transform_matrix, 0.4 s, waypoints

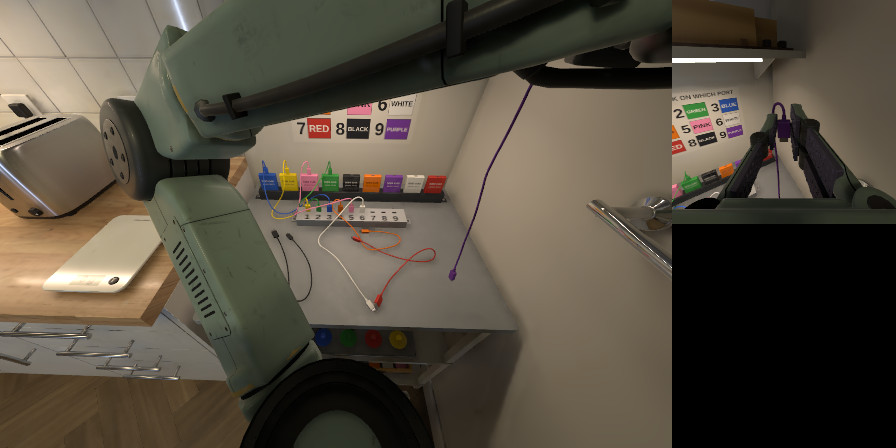R 528 -234 534, 86 -50 -9, -50 -87 1, 16. Base. Head 1 45. Camera 238 1 528, 71 1 -70, 1 -100 0
matrix: 0.084 -0.501 0.861 0.528 -0.039 -0.865 -0.500 -0.234 0.996 0.009 -0.092 0.534; gripper: 0.016
base: 0.000 0.000 0.000
head: 0.010 0.778

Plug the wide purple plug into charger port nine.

gripper: 0.000
head: 0.008 0.778
